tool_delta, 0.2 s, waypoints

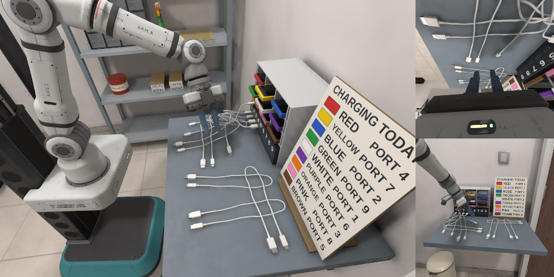R -8 413 511, 23 85 -48, 92 -2 40, 24. Camera 508, -3 66 75, 100 5 0

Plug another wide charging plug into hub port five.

R491461531520503532500
